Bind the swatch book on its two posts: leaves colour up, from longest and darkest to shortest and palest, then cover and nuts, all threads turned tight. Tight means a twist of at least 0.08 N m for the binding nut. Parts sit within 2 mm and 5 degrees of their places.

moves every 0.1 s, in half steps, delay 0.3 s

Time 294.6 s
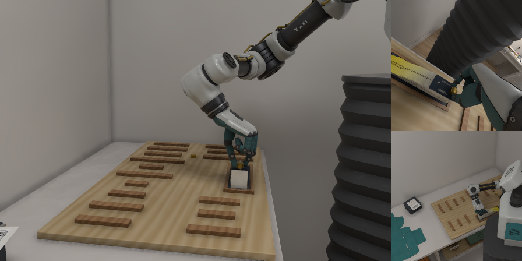C511 R531564469502600500599498486004t510533625i521559626m506545570r490542562l479541556e554501528

Rt502499499i498502500
Rt501496499i498505500
Rt500496500i499505500
Rt495498500i504503500
Rt489502500i510499500
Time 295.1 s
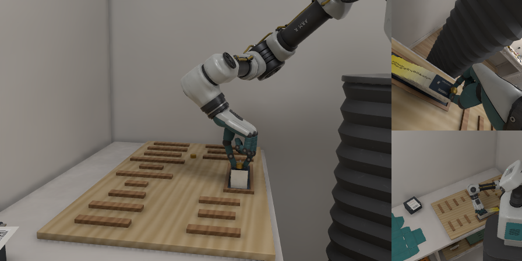C511 R531564469502600500599498486008t515531624i516562626m506545570r490542562l479541556e554501528

R501498497t487506500i513495500
Rt490508500i509493500
Rt499509499i502491498
Rt507513498i495487496
Rt512515497i493484494
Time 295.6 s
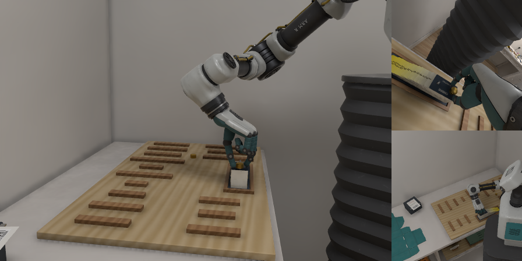C511 R531564469502600500599498486009t506530624i525564626m506545570r490542562l479541556e554501528

Rt514509499i495489496
Rt514509498i495489496
Rt514510497
Rt513512496i494488495
Rt512514495
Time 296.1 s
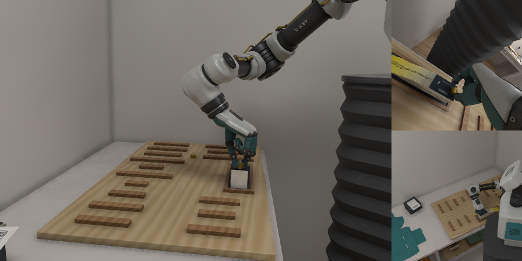C511 R531564469502600499599498486000t505537624i526556625m506545570r490542562l479541556e554501528

Rt512515495i495486494
Rt511517494
Ri498484494
hold
Rt503500499i498501499
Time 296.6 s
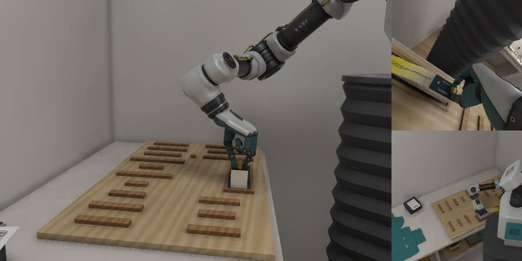C511 R531564469502600500599498486004t510533625i521560626m506545570r490542562l479541556e554501528

Rt502497499i498504499
Rt501496499i498505499
Rt497497500i502503500
Rt491500500i508500500
Rt487504500i513496500
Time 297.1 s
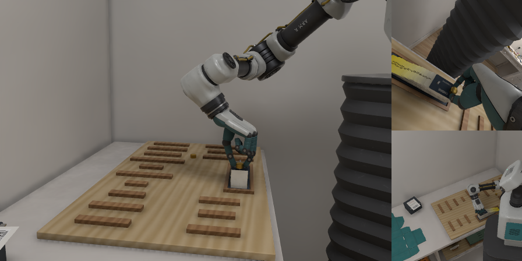C511 R531564469502600500599498486009t516530624i515563625m507545570r490542562l479541556e554501528

Rt488507500i512494500
Rt495508500i505492500
Rt504512499i497489498
Rt511515497i492484495
Rt514510499i493488496
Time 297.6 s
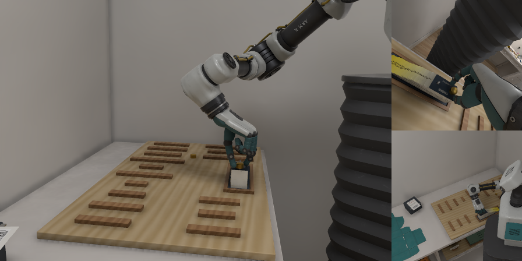C511 R531564469502600500599498486005t502532624i529561625m506545570r490542562l479541556e554501528

Rt514509498i495489496
Rt514510498
Rt512512496i496488494
Rt512514495i495487494
Rt512515494
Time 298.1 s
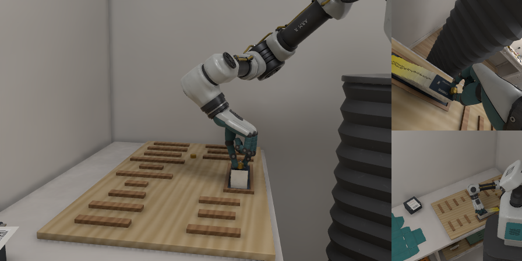C511 R531564469502600499599498486001t507535625i524558626m506545570r490542562l479541556e554501528

Rt511516494i496485494
hold
Rt508518493
Rt502500499i499501500
Rt501498499i499503500
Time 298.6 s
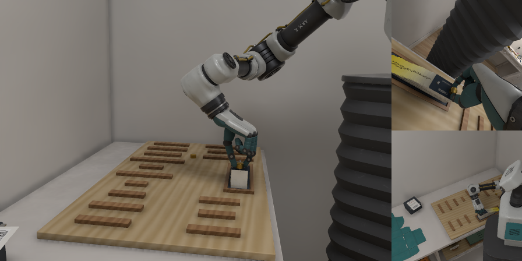C511 R531564469502600500599498486005t513532625i518560626m506545570r490542562l479541556e554501528

Rt501496500i499505500
R502498499t499497500i501503500
Rt494499500i506501500
Rt488503500i511498500
Rt486506500i512494500
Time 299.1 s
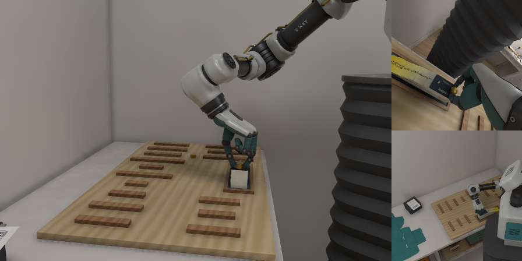C511 R531564469502600500599498486010t516529624i515564626m507545570r490542562l479541556e554501528

Rt491508500i508493500
Rt501510499i501490498
Rt509514498i494486496
Rt513515497i493484494
Rt514509499i494489496
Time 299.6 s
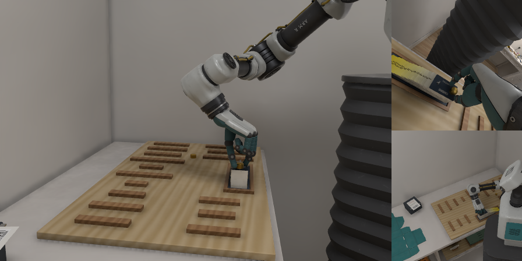C511 R531564469502600500599498486005t501533624i529560626m506545570r490542562l479541556e554501528

Rt514509498
Rt514510497i494489495
Rt513513496i495488494
Rt513514495i495487494
Rt512516494
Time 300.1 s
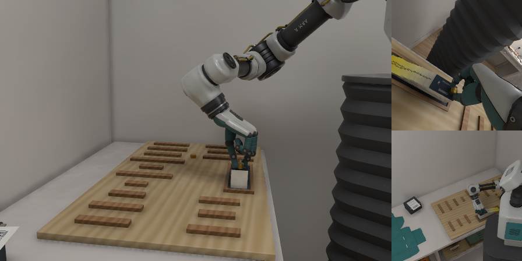C511 R531564469502600500599498486000t505536625i525556626m506545570r490542562l479541556e554501528

Ri496485494
hold
Rt509518493
Rt502499499i499502500
Rt501496499i499505500
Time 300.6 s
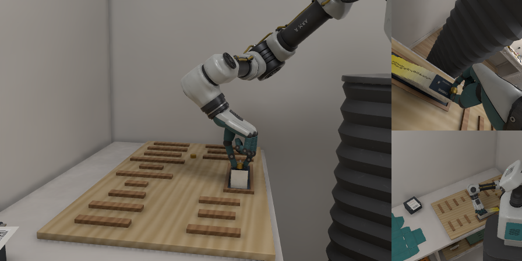C511 R531564469502600500599498486005t513532625i518560626m506545570r490542562l479541556e554501528

hold
Rt496498500i504503500
Rt490501500i510499500
Rt486505500i513496500
Rt488507500i511494500
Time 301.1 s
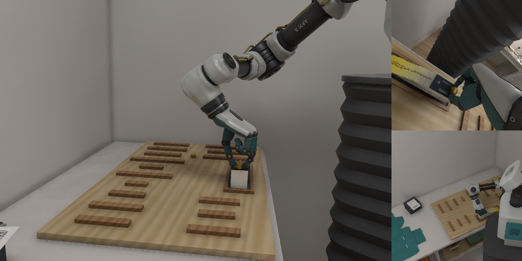C511 R531564469502600500599498486011t516529624i515564626m507545570r490542562l479541556e554501528

Rt496509500i503492499
Rt506512499i496487497
Rt512515498i492484495
Rt514510499i494489496
Rt514509498
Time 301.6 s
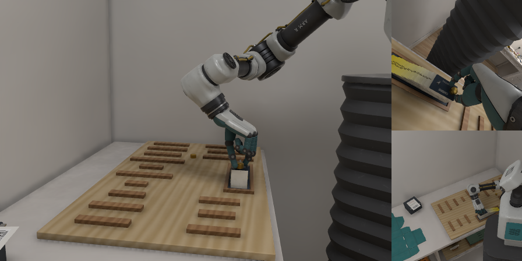C511 R531564469502600500599498486000t502536624i529558625m506545570r490542562l479541556e554501528

Rt514510497i495489495
Rt513512496
Rt513514495i495487494
Ri496486494
Rt511516494i496485494
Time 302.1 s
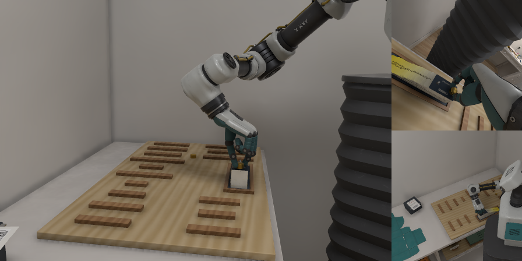C511 R531564469502600500599498486002t507535625i524558626m506545570r490542562l479541556e554501528

Rt511517494
Rt509518493
Rt503500499i498501500
Rt501498499i499504500
Rt501496500i499505500
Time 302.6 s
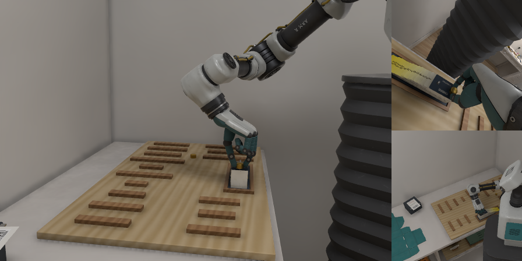C511 R531564469502600500599498486006t514532625i517560626m506545570r490542562l479541556e554501528

Rt498497500i501503500
Rt492499500i507501500
Rt487504500i512497500
Rt487507500i512494500
Rt493508500i506493499
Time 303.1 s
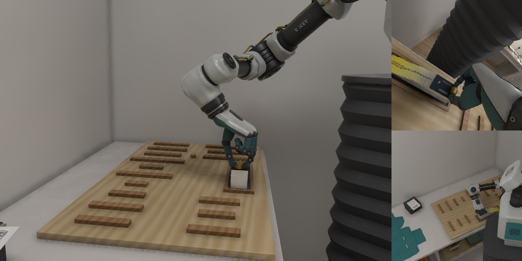C511 R531564469502600500599498486012t515528624i516565626m507545570r490542562l479541556e554501528

Rt503511499i499489498
Rt511514497i494485495
Rt512515497i493485495
Rt514509499i495489496
Rt514509498i495489495
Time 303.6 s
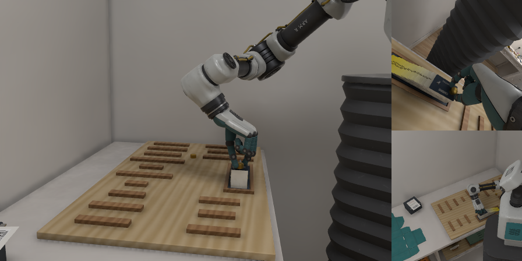C511 R531564469502600500599498486000t503537624i527556625m506545570r490542562l479541556e554501528

Rt514511497i495489495
Rt513513496i494488494
Rt513514495
Rt512516494i496486494
Rt511517493
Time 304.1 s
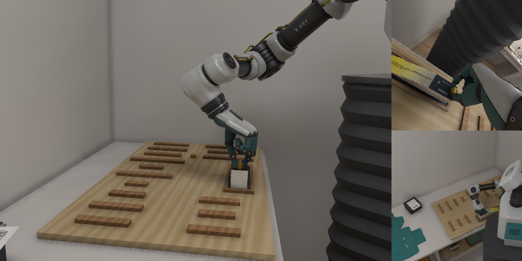C511 R531564469502600500599498486001t507535625i525557626m506545570r490542562l479541556e554501528

Ri499484494
hold
Rt502499500i498502500
Rt502496500i498505500
Rt500496500
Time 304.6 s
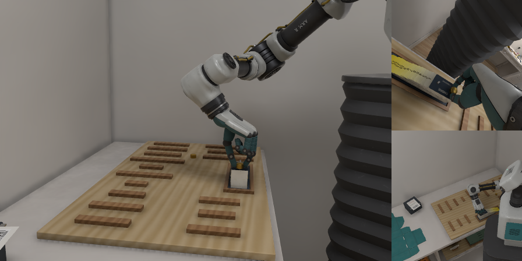C511 R531564469502600499599498486006t514532624i517560626m506545570r490542562l479541556e554501528

Rt495498500i504503500
Rt489502500i510499500
R501498497t486506500i512495500
Rt490507499i509493499
Rt499509499i502491498
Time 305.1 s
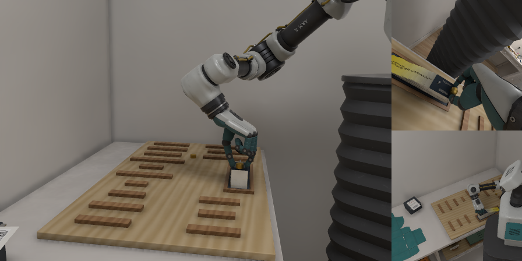C511 R531564469502600500599498486012t513528624i518565626m506545570r490542562l479541556e554501528

Rt508513498i496487496
Rt512515497i493484495
Rt514510499i494489497
Rt514510498
Ri495489495
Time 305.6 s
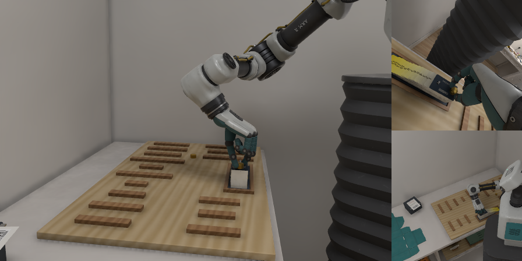C511 R531564469502600500599498486000t503537624i527555624m506545570r490542562l479541556e554501528

Rt513512496i495488494
Rt512514495i495487494
Rt512515494
Rt511517494i497485494
Rt510518493i498484494
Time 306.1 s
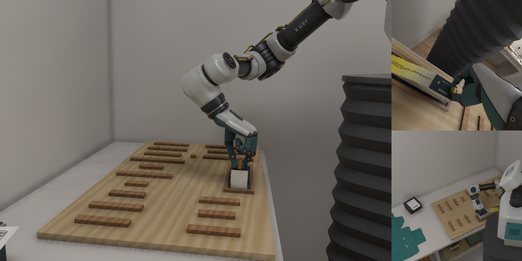C511 R531564469502600500599498486003t509534625i523559626m506545570r490542562l479541556e554501528

hold
Rt502500499i498501500
Rt501497500i499504500
Rt500496500i499505500
Rt497497500i502503500
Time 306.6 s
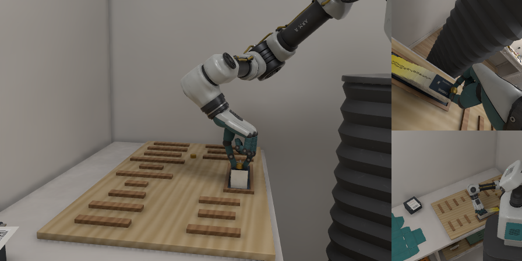C511 R531564469502600500599498486006t516532624i516561626m506545570r490542562l479541556e554501528

Rt491500500i508500500
Rt486504500i512496500
Rt487507500i511494500
Rt495509499i505492499
Rt505512498i498489497
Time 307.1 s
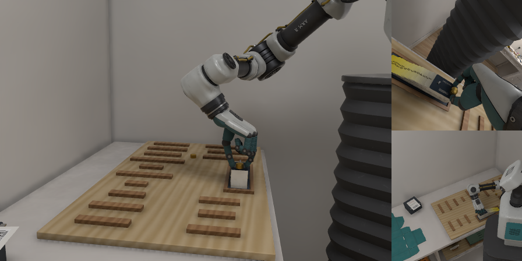C511 R531564469502600500599498486011t510528624i521565626m506545570r490542562l479541556e554501528

Rt512515497i493485495
Rt515510499
Ri495489496
Ri496489496
Rt512511497
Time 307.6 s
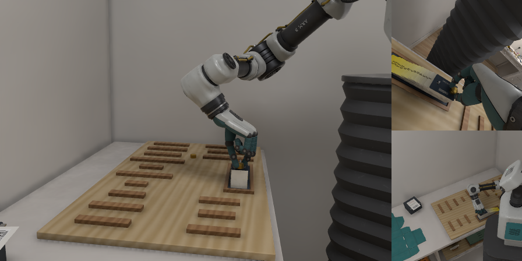C511 R531564469502600500599498486000t504538624i526556625m506545570r490542562l479541556e554501528

Ri495488495
Rt511513496
Rt511513496
hold
Rt510515495
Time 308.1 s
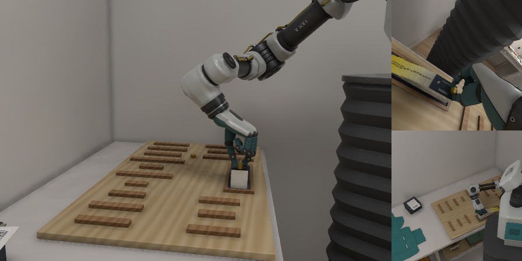C511 R531564469502600500599498486001t507535625i525558626m506545570r490542562l479541556e554501528

Rt507517494i498484493
Rt504511497i499490496
Rt499501499i500500499
Rt498496500i502505500
Rt499496500i500505500
Rt503496500i498504500
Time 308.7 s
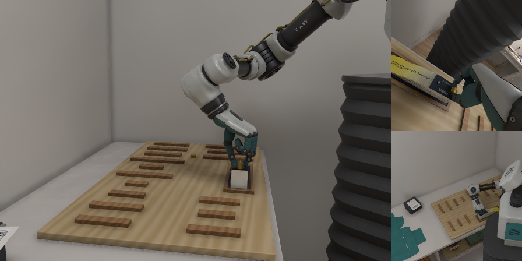C511 R531564469502600500599498486003t509534624i522559626m506545570r490542562l479541556e554501528

Rt506497500i495503500
Rt507498500i494502500
Rt499500500i501500500
Rt501500500i498500500m500499503r500499502l500499501
Rt502500500i497500500m500499504r500500502l500498503
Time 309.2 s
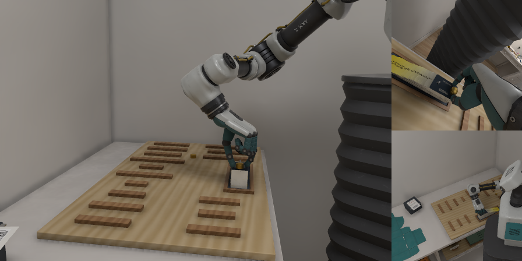C511 R531564469502600500599498486012t511528624i520565626m506545570r490542562l479541556e554501528

Ri497500500m500499504
R501498497500494500500t502499500i498500500r500500502l500499502
R500498496500488500500l500500501
R499498494500488500500r500499501
Rr500499501
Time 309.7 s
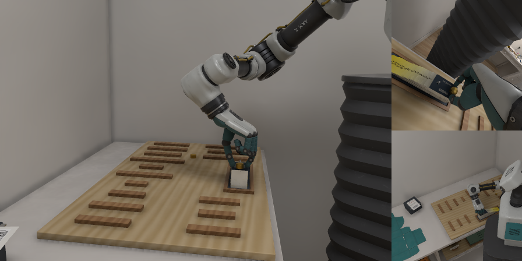C511 R531564469502600500599498486012t514528624i516566626m507544573r490542564l479539558e554501528

hold
Rr500499501
Rt500501500i500498500
Rt500505500i500494500
Ri500494500
Rt500504500i500493499
Rt501500500i500496499
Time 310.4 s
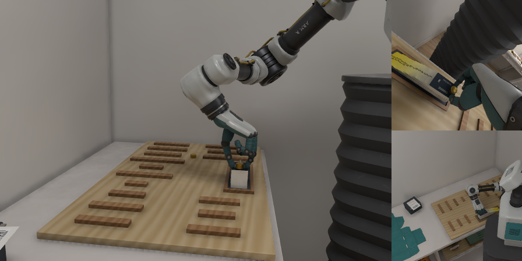C511 R531565468502600500600498493012t515528624i515566626m507544574r490540566l478539559e555505525

Rt501506498i502491497m500500499r500500499
Rt501512496i502486495m500500497r500500497l501501498
Rt501516495i503483494
Rm500500497r500500497l501501497
Rm500500497r500500497
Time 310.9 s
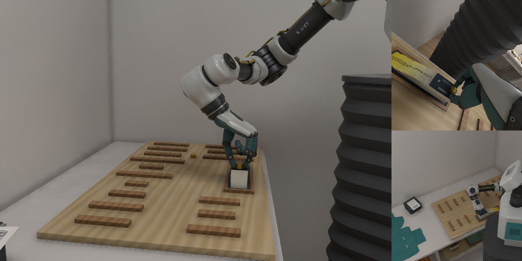C511 R531564468502600499600498493006t515531624i516561626m507544574r490540566l478539559e555505525

Rm500500497r500500497l500500498
Rm500500497r500500497l500500498
hold
Rt503515496m500500497r500500497l500501498
hold
hold
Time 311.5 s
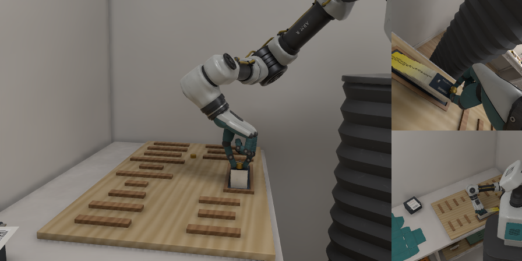C511 R531565468502600499600498493005t514532624i516560625m507544568r490540560l479540555e555505525

Rm500500497r500501498l500501498
hold
hold
Rt503515495m500501499r499502499
hold
hold
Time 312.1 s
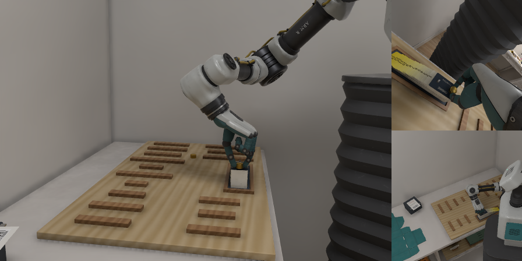C511 R531564468502600499600498493005t515532624i516560625m507544563r491541556l478542551e555505525

hold
Rt502514496i502487496m500500501r500500501l500500501
Rt500500499i500500499m500500502
Rt500495500i501505500m500500503r500499502l500499502
R500498500t496496500i504503500r500499502
Rt491499500i509500500m500500502r500499502l501499502
Rt487504500i511495500m500499502r500500502
Rt489506500i510493500r500500502l501500502
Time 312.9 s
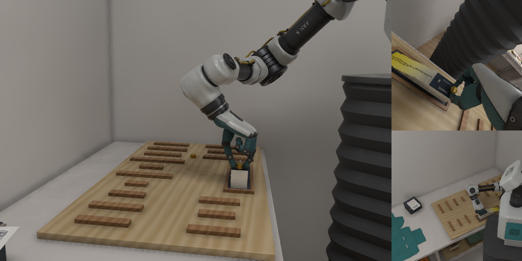C511 R531565468502600500600498493010t514530624i516564625m507545565r490542558l478541553e555505525

Rt497508500i504492499m500500502
Rt506512499i496488497r500500501
Rt512515498i492485495
Rt514509499i493487496r500500501
Ri495488496l500500501
